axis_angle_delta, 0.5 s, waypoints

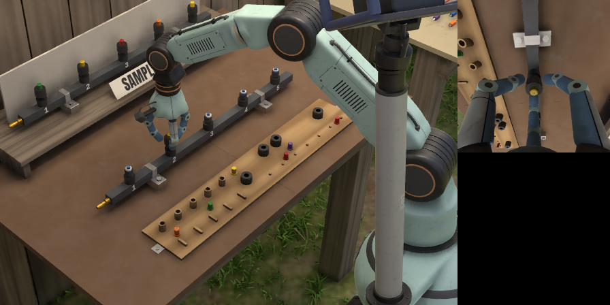R 565 141 898, 0 0 -100, 84 -54 0, 36, tips 0 -26 146, 22 13 146, -22 13 147. Base. Camera -495 1148 2109, 49 -57 -65, -75 -66 2

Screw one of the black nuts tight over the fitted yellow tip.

position: 0.0 0.0 0.0; rotation: 0.00 0.00 1.00 59.7; gripper: 3.6; thumb: 0.0 0.0 0.0; index: 0.0 0.0 0.0; middle: 0.0 0.0 0.0
base: 0.0 0.0 0.0
